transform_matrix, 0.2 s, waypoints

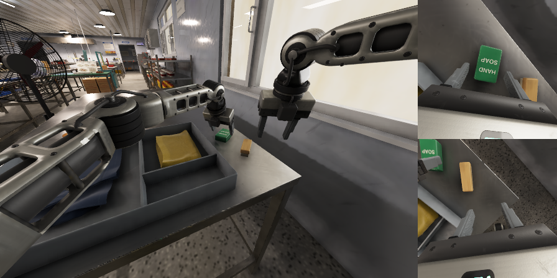R 514 -105 137, 24 0 -97, 0 -100 0, 60. L 687 54 50, 45 -15 -88, -32 -95 0, 78. Base. Head 10 30. Camera 129 16 326, 85 15 -50, 17 -98 0
right matrix: 0.971 -0.004 0.240 0.514 -0.003 -1.000 -0.005 -0.105 0.240 0.004 -0.971 0.137; gripper: 0.060
left matrix: 0.834 -0.317 0.452 0.687 -0.279 -0.948 -0.150 0.054 0.476 -0.001 -0.879 0.050; gripper: 0.078
base: 0.000 0.000 0.000
head: 0.175 0.525

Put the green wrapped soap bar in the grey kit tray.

right matrix: 0.971 -0.004 0.240 0.514 -0.003 -1.000 -0.004 -0.105 0.240 0.004 -0.971 0.137
left matrix: 0.834 -0.316 0.453 0.691 -0.278 -0.949 -0.150 0.053 0.477 -0.001 -0.879 0.041; gripper: 0.075
